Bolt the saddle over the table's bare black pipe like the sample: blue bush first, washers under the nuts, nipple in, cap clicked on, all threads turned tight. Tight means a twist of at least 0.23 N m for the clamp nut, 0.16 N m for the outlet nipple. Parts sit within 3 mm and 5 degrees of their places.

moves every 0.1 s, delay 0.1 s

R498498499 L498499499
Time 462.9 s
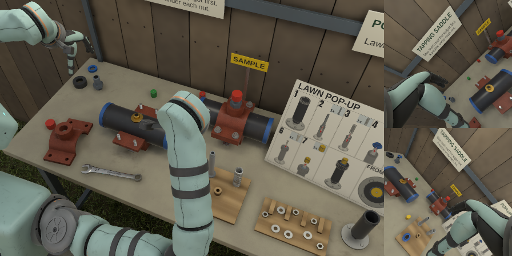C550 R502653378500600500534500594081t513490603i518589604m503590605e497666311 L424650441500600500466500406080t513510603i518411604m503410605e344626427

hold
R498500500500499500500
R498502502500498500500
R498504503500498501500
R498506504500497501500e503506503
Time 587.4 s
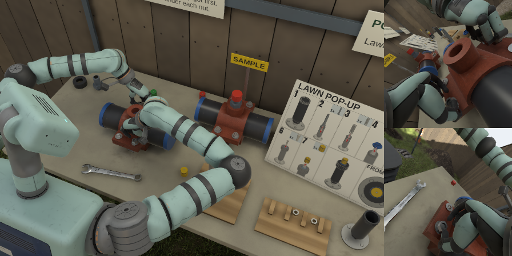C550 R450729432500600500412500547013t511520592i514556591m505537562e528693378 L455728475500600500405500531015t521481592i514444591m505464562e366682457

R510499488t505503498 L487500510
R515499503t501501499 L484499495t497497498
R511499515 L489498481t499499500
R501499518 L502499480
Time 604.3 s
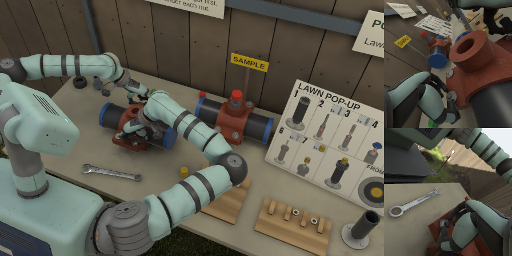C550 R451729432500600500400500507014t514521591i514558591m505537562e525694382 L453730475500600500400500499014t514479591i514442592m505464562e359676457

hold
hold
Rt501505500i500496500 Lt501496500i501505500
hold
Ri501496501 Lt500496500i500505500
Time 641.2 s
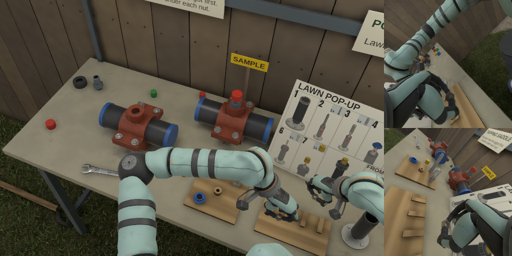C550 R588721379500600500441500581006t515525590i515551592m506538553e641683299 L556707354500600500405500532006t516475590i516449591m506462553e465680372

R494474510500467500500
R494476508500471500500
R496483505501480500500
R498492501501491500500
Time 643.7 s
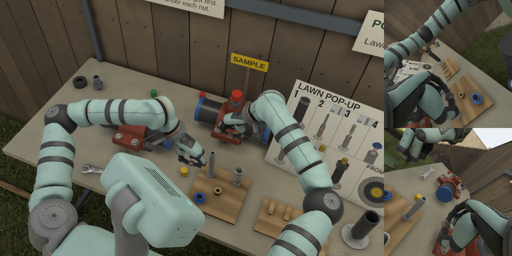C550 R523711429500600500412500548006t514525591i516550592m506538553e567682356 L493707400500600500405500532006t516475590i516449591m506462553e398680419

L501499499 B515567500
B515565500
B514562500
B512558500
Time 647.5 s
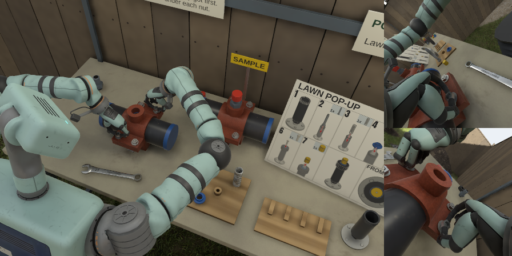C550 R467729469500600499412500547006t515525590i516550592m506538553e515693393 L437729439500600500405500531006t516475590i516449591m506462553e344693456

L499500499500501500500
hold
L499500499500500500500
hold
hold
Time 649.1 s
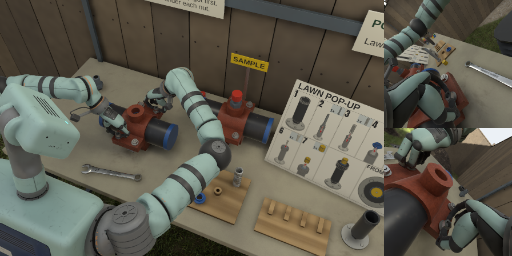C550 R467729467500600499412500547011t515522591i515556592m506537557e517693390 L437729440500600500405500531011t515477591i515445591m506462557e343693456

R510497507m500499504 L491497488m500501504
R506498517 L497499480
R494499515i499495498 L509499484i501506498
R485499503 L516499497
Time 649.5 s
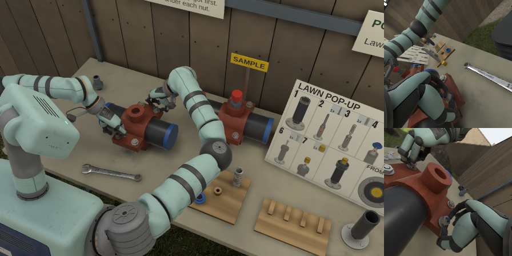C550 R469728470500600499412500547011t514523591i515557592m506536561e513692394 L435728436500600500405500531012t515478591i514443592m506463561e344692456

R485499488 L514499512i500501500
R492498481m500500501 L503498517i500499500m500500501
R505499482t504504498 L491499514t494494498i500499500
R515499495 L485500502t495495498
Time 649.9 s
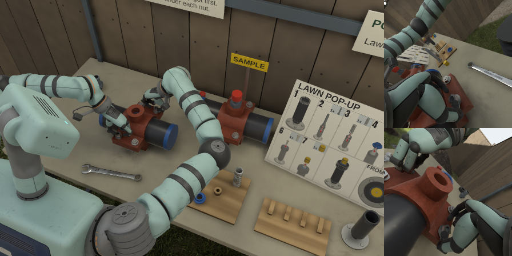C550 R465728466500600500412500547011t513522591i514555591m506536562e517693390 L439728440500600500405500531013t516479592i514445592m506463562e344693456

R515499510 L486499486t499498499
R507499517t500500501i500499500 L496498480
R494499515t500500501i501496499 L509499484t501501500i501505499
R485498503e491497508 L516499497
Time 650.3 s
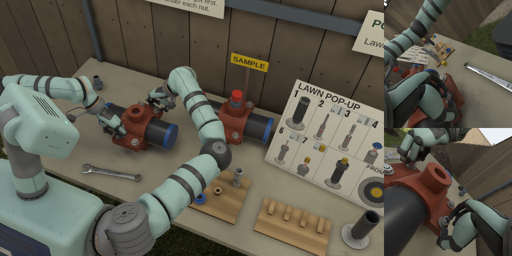C550 R469728470500600499412500547011t514523590i514557592m506536562e513693394 L436728436500600500405500531010t514476590i514443592m506463562e344692456

R485498488e504497497 L513499513
R493499480 L503498518
R505499482 L492499514t494495499
R514499495t503503498 L486499502t496495498
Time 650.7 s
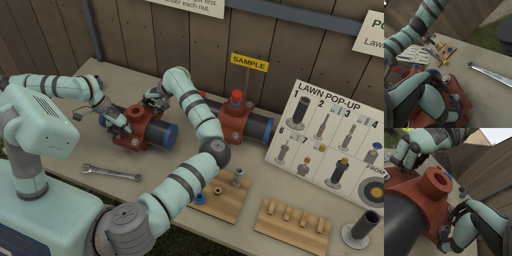C550 R465728466500600500412500547011t514522591i515556592m506536562e517692390 L439728440500600500405500531012t516479591i515445592m506463562e344693457

R515499510t501501499 L486499486t499498499
R507499517 L495499480
R494499515 L509500484t501501500
R485499503 L516499497
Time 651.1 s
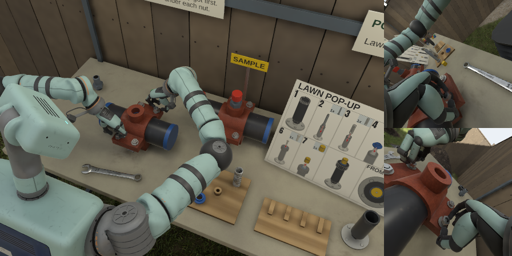C550 R469728470500600499412500547010t515524590i515557592m506536562e513692394 L436728436500600500405500531010t514476590i514444592m506463562e344693457

R485499488 L513498513
R492498480t501501500 L503498518t498498500
R503499482t504502499 L491499515t494496499
R514500495t502502499 L485500503t494495498
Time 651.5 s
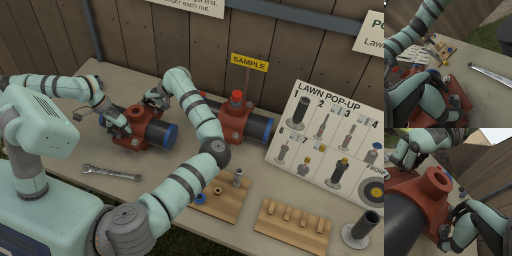C550 R465728465500600500412500547011t514522591i515556592m506536562e517692391 L439728440500600500405500531012t517479591i515445592m506463562e344693456

R515499510 L487499486t498498499
R507499517 L496499480
R494499515 L509499484t501501500
R485498503 L515498497
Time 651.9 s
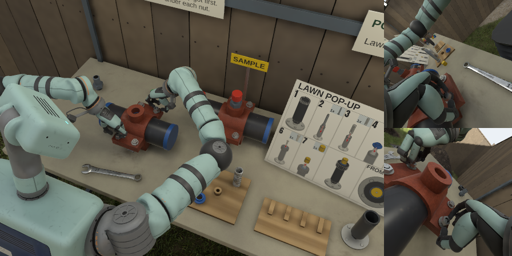C550 R469729469500600499412500547011t515523590i515558592m506536562e515693393 L435728437500600500405500531010t514476590i514443592m506463562e342693456

R485499488 L513498512
R492499480t501501500 L503499518
R504500482t504503499 L491500515t494495499
R514500495t502502499 L485500503t494495498
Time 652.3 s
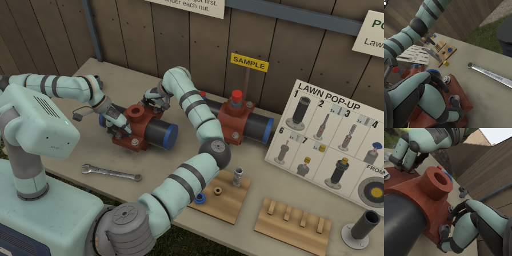C550 R465728465500600500412500547011t514522591i515556592m506536562e517693391 L439728440500600500405500531013t517479591i515445592m506463562e344693456

R515499510 L487499487t498498500
R507498517 L496499480
R494499515 L509499484t501501500
R485498503e491497508 L515498496
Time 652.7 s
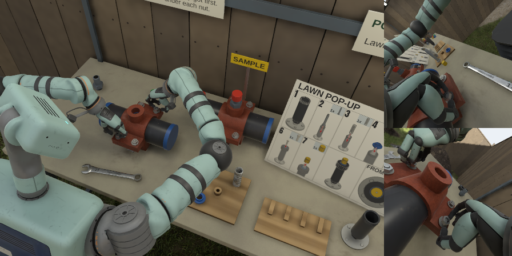C550 R469729470500600499412500547010t515523590i515557592m506536562e513693394 L436729436500600500405500531010t514476591i514444592m506463562e344693457

R485498488e503497497 L513499512
R492498480t501501500 L503499518
R504500482t504503499 L491499515t495495499
R514501495 L485500503t495495498
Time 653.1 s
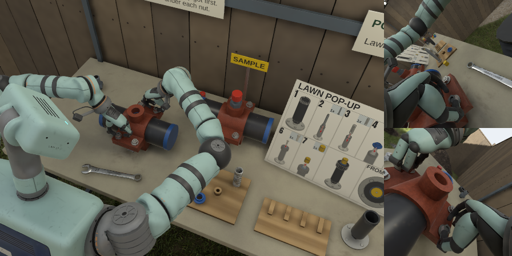C550 R465728465500600500412500547011t514522591i515556592m506536562e517692390 L439728440500600500405500531013t517479591i515445592m506463562e344693456

R515499510 L487500487t498498500
R507498517 L496499480t499500500
R494499515 L508499484
R485498503t500499500 L515498497
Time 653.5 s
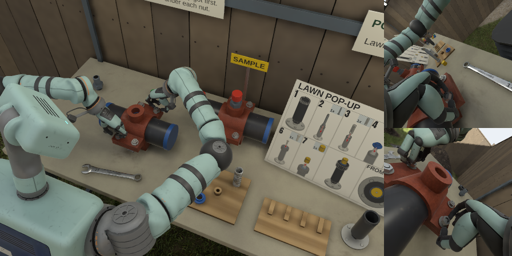C550 R469729470500600499412500547010t515524590i515557592m506536562e513692394 L436729436500600500405500531010t514477590i514444592m506463562e344692456

R485498488 L514499512
R492498480 L504499518
R504500482t504503499 L491500515t494496499
R515501496 L485500503t494495498
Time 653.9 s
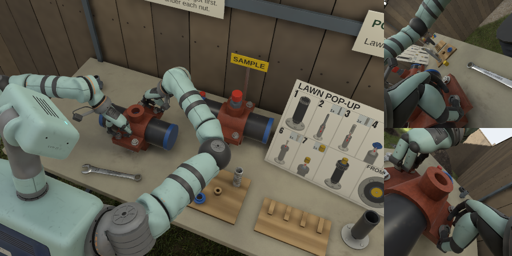C550 R464728466500600500412500547012t513521591i515556592m506536562e516692392 L439728439500600500405500531013t519480592i515445592m506463562e346693457

R516499511 L487499487t498498499
R507498516 L496499480
R494499514t499500500 L509499484t501501500
R485498503 L515498496
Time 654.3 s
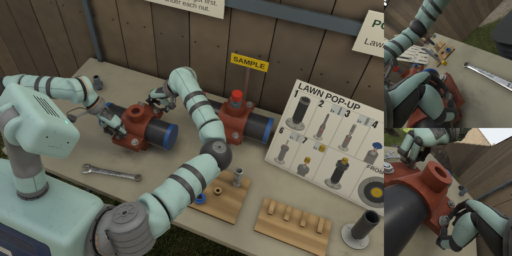C550 R469729470500600499412500547011t515523591i515557592m506536562e513693394 L436729436500600500405500531010t514476590i514444592m506463562e344692456

R484498488 L513499512
R492499480 L503499518
R505500482t505504498 L491499515t494495499
R515500495 L486500503t495495498
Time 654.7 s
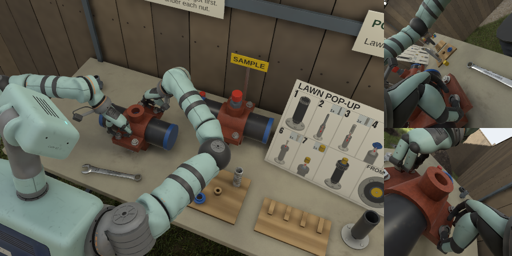C550 R465729465500600500412500547012t513522591i515556592m506536562e517693390 L438729440500600500405500531012t516479591i515445592m506463562e344693456

R515499510t501501500 L487499486t499498500
R507498517e487497513 L495499480
R494499515i499496499 L508500484t501501500
R485498504i500497499 L516499497t500501500i500502499
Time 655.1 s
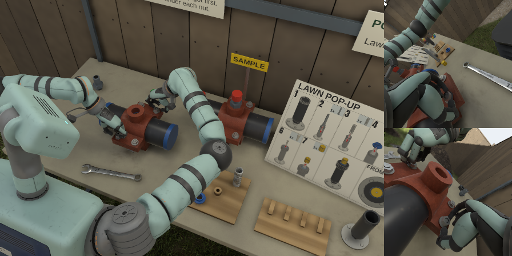C550 R469729470500600499412500547010t515523591i515557592m506536562e514692394 L435729436500600500405500531010t514476591i514444592m506463562e344693456

R485498488i500499500 L514498512
R492498480 L504498518
R504499482t504503498 L491499515t494496498
R515501495 L485500503t494495497
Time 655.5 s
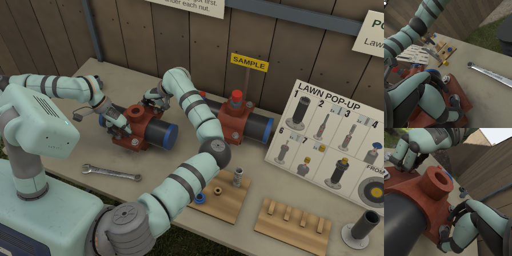C550 R464728466500600500412500547012t513521592i514555592m506536562e516692392 L439729439500600500405500531014t518480592i514445591m506463562e346693457

R516499510 L487499486t498498499
R507498517 L496499480t500499500i500501500
R494499515 L509500484t501501501
R488499508i500498499 L513499491
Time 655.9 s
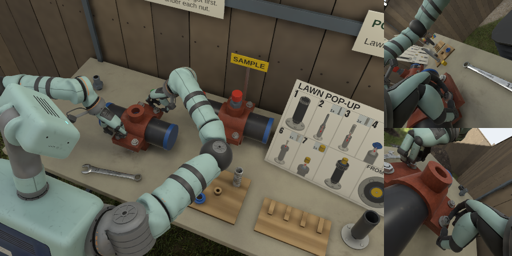C550 R469729470500600499412500547011t515523590i514556592m506536562e513692394 L436729436500600500405500531010t514476590i514443592m506463562e344693457

R493498503 L507498496
L502498498
Rt500501500 Lt500498499
hold
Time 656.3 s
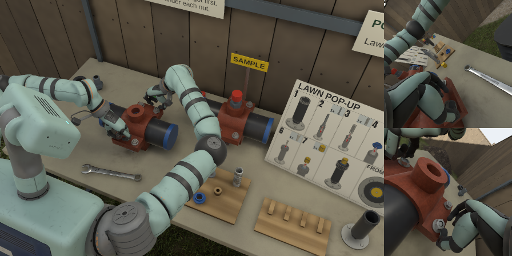C550 R466729472500600499412500547011t514522591i514555591m506536562e512692395 L439729435500600500405500531012t515478591i514444592m506463562e346693457

R496499493t500502500 L502499505
R491499484 L505499515
R494499479t503502499 L501499519t497498499
R504499483t506504498 L491500518
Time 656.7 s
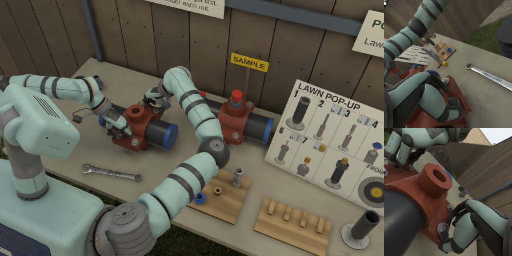C550 R465729466500600500412500547011t513522591i514555591m506536562e516692392 L439729438500600500405500531013t522480591i514444592m506463562e346693457

R514501497t503502499 L486501507t490495498
R516500511t501500500 L487500487t497498500
R507498516t499499500 L496498479t500500501
R494498513 L508498482t501501501
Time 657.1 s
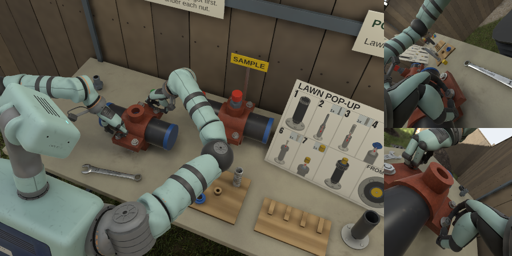C550 R469729469500600499412500547011t515523590i514557592m506536562e515693393 L435729437500600500405500531010t514476590i514442592m506463562e342693456

R484498502 L515498496
R484499488e503498497 L513499512
R492499481 L504499518
R504500483t504502499 L491499516t494495498
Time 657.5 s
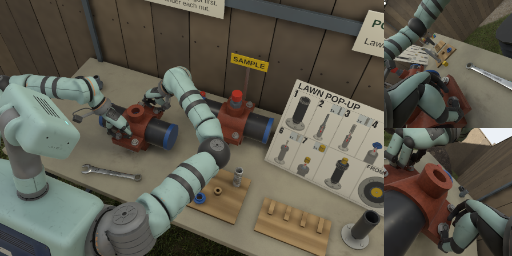C550 R465729466500600500412500547012t513522591i514556591m506536562e516692392 L439729439500600500405500531014t518481592i514444592m506463562e346693457

R514501496 L485500504t495494498
R515499510 L486499486t498498499
R507498516 L496499479t500500499
R494498515 L509500483t501501500
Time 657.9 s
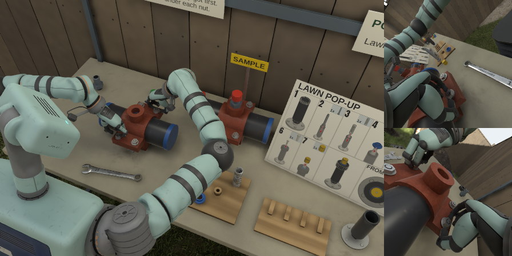C550 R469729469500600499412500547011t514523591i514557592m506536562e515692392 L435729437500600500405500531010t514476590i514442592m506463562e342693456

R485498503 L516498497
R485498488 L513498513
R493498480 L503499518
R504500482t504503499 L491500515
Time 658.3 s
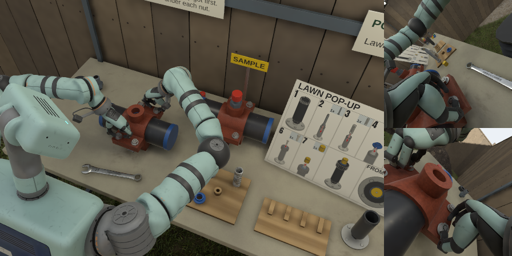C550 R465729466500600500412500547012t513521591i514556591m506536562e516692392 L439729439500600500405500531014t518480591i514444592m506463562e346693457

R514501495 L485500503t495495499
R515498511 L487499486t498498500
R507498517 L496498480t500499500
R494499514 L509499484t501501500
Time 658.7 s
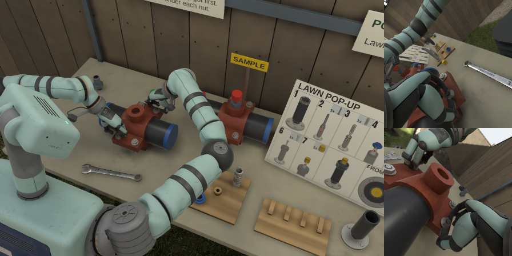C550 R469729469500600499412500547011t515523591i514557592m506536562e515693392 L435729437500600500405500531011t514476591i514442592m506463562e342693456

R485499503 L516499496t501501500i501503499
R485498488 L513499512i500501500
R492498480 L503498518
R505500483e512499488 L491499516t495496499
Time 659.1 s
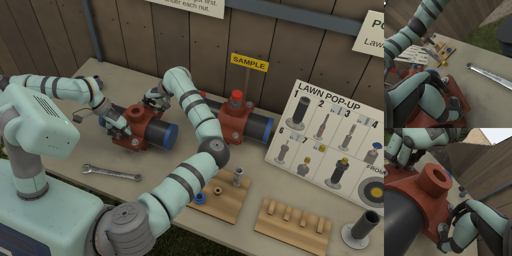C550 R464729466500600500412500547012t514521591i514556591m506536562e516692392 L439729439500600500405500531014t521481592i514445592m506463562e346693457

R515501496 L486500505t493495498
R516499511 L487500487t497498499
R507498517 L496499480
R494499515 L509499483t500501500i501506498
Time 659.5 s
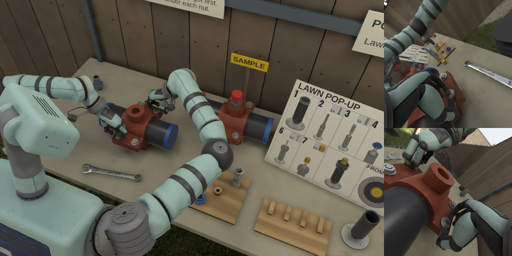C550 R469729469500600499412500547011t515523591i514558592m506536562e515692392 L435729437500600500405500531010t514476590i514442593m506463562e342693456

R485498503 L515498496
R485498487 L513498512i500500499
R492498480t501502499 L504499518
R504500483 L491500517t494496499
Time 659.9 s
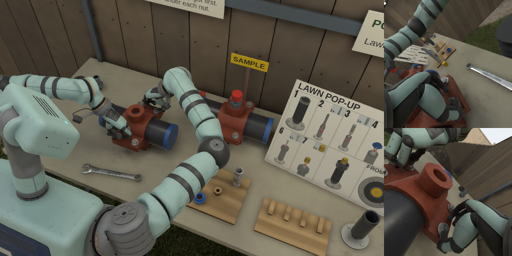C550 R465729466500600500412500547012t513521591i514556591m506536562e516692392 L439729439500600500405500531014t521481592i514444591m506463562e346693457

R515501496 L485500505t493495498
R516499511 L487499487t496498499
R507498516 L496498480t498500500i500501500
R494498513 L509499483i501506499
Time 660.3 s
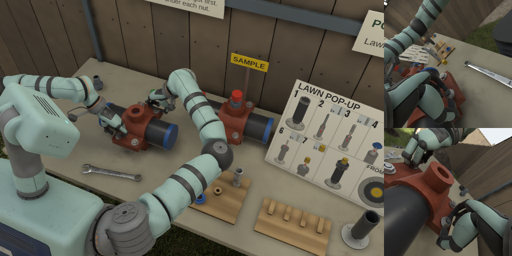C550 R469730469500600499412500547011t515523590i514557592m506536562e515692392 L435729437500600500405500531011t514477590i514442592m506463562e342692456

R484497502 L515498496t501500500
R484498488 L513499512i500501500
R492499481 L504499519
R504500483 L492499515t494495498
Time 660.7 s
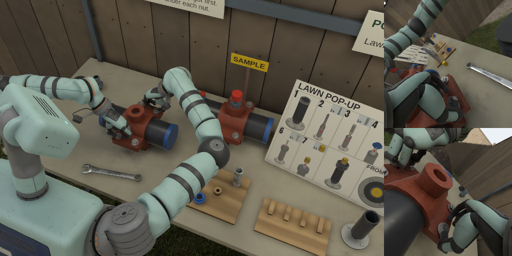C550 R465729466500600500412500547012t513521591i514556591m506536562e516692392 L439729439500600500405500531014t520481592i514445591m506463562e346693457

R514500495 L486499503t493494497
R515499510 L487499486t498498499
R507499516 L496499480
R494498514 L508499484t501501501
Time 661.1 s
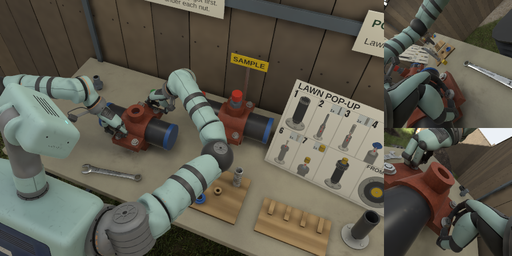C550 R469730468500600499411500547012t515523590i514559593m506536562e517693391 L435730438500600500405500531011t514476590i514441593m506463562e341693456

R485498503 L515498497
R485499488e503497497 L513498512
R492499481 L504499518
R504499483 L491500517t494497499
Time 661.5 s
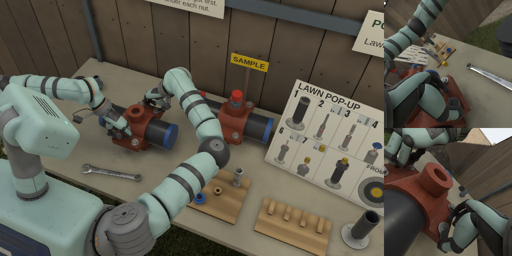C550 R465729466500600500412500547012t513522591i514556591m506536562e516691392 L439729438500600500405500531013t525479591i514444592m506463562e346693457

R514501497 L484500509t490497499
R515501513 L487501490t493498499
R508499518 L496499481t497500500
R500499519 L509499485t499501500
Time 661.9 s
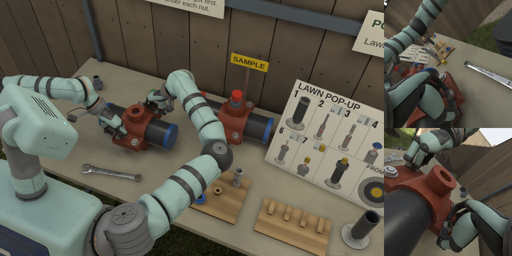C550 R468729468500600500411500546011t515523590i516557592m506536562e515692392 L434729436500600500405500531010t514476590i514443592m506463562e342693456

R489501510 L518500500
R485500490 L514500514t501500500
R491496483t501501500 L504497513
R501497490 L494498504t490496499
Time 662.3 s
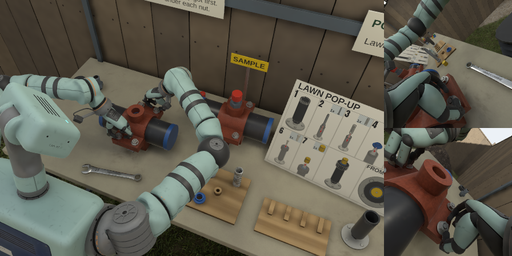C550 R465730469500600499412501547012t506521591i514556591m506536562e514692393 L440730438500600499405500531014t525481591i514444592m506463562e346693457

R506498498t509503498 L491499498t490495498
Rt504502499 Lt493495498
R501499500t501501500 Lt498498499
Rt499500500 Lt501500500
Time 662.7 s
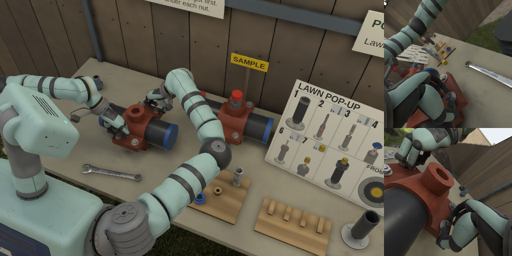C550 R467730468500600499412500547010t516523590i514556591m506536562e515692392 L437730439500600500405500531010t512476590i514444592m506463562e344693456

hold
hold
Lt501500500
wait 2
R500498499500494500500t500497500i500503500 L500498499500488500500t500503500i500497500
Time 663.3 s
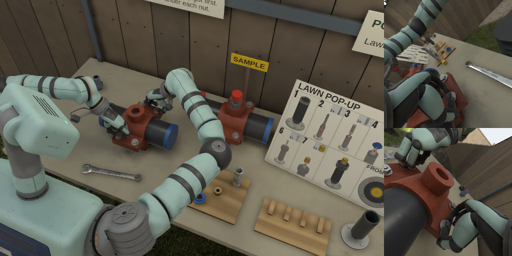C550 R467730468500600499412500547010t515523590i514556591m506536562e515692392 L437730438500600500405500531010t514477590i514444592m506463562e344693456

R499498499500489500500 L500498500500477500500e496496500
R499498499501492500500 L499498500500473500500
L499498500500475500500
R500499498500500500500 L499498499500484500500
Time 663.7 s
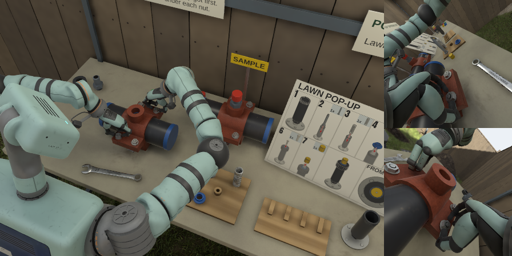C550 R467730468500600500407500537014t515521590i514558591m506536562e514693393 L437730439500600500400500500014t514480590i514442592m506463562e343690456

hold
hold
hold
Rt500504500i500495500 Lt500495500i500505500
hold
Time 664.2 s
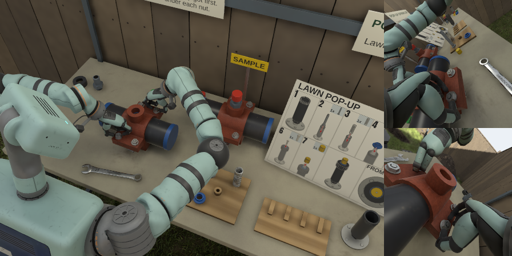C550 R467730468500600500407500537014t515521590i514558591m506536562e514693393 L437729439500600499400500490014t514480590i514442592m506463562e343689456

Rt500504500i500495500 Li500505500
Ri501495500 Li500505500
Rt500502500i501495500 Li500505500
Rt500502500i500501500 Lt500503500i500501500
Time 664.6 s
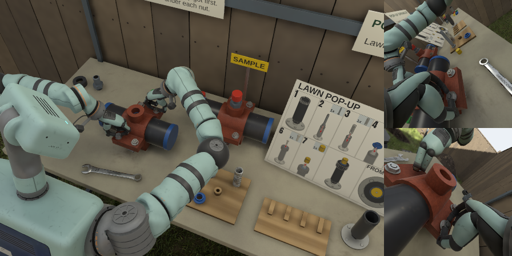C550 R467730468500600500407500537007t515525590i515552592m506536562e514693393 L437729439500600500400500490007t514475590i515448592m506463562e343689456

R500498499t500503498i501495497 Lt501493497i502509495m500500499
Rt501512494i503486492m500500498 Lt502483491i504517488m500500497
Rt503520488i505479485m500500497 Lt503477486i505522483
Rt503522486i504477483 Lm500500497
R500498498500504500500t503524485i504476482m500500497 L500499499501504500500t503476485i505524482m500500497
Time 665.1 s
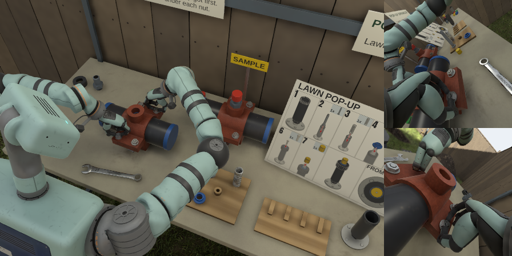C550 R467730468500600500407500537006t515526590i517552592m506536560e514693394 L437729439500600499400500490005t515474590i515449592m506463560e343689456

R500499499500511500500m500500497 L500499499500511500500
R500499499500516500500 L501499498500516500500m500500497
R500499499500517500500t504524483i505477482m500500497 L501499498500517499500
R501499499500517500500 L501500498500518499500
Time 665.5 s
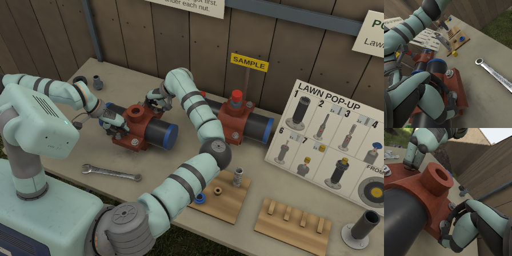C550 R467729468500600499415501553005t513526591i515551592m506536557e517691391 L437729439500600500400500508005t517473591i515449593m506463556e342691456

R501499499500518500500 L501500498500518500500i506524480m500500498
R501499499501517501500m500501498e506492495 L501500498500517500500
R501499499501514501500 L501500498500515500500
R502499499500512500500 L501500498500513500500m500499499
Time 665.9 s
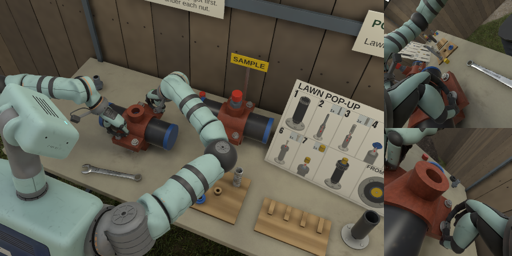C550 R466729468500600500431500572005t510526591i516551592m506537554e520688388 L437729439500600500405500532005t517473591i515449593m506463554e344693457

R502500499500511500500 L501500498500511500500
R502500500500510500500 L501500498500510500500
R502500500500510500500t510524482m500500499 L501500498500509500500
R502500500500510500500 L500500497500509500500
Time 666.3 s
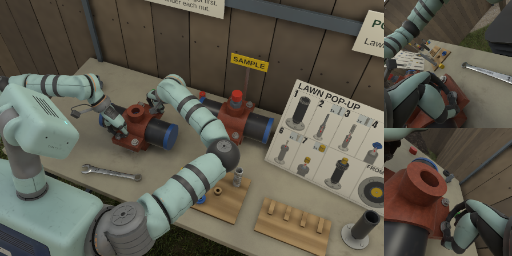C550 R466729468500600500442500582005t508526591i516551592m506537553e520686387 L437729439500600500411500546005t518474591i515449593m506462553e346694457

R502500500500510500500 L500500497500510500500
R503500500500508500500 L500500497500508500500
Rt513524482i504477482
L500500497499502500500
